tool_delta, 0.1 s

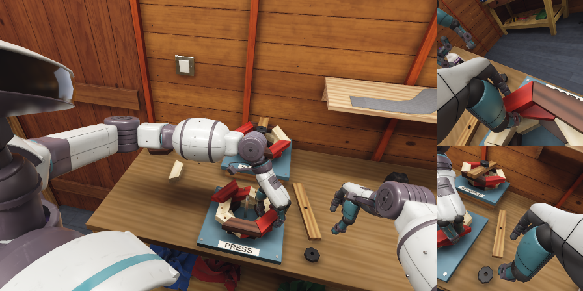R 351 659 542, -25 97 5, 23 1 97, 39, tips 22 17 153, 21 99 154, 8 54 93. L 180 749 612, -1 100 0, -72 -1 70, 22, tips 22 -29 153, 23 -86 155, 8 -55 79. Base. Camera 839, 1 60 80, 100 -1 0

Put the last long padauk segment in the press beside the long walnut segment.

R500500499500500500499t500500500i501501500m501500500 L500500490500500500502t500502500i500498500m500500500 B500500500
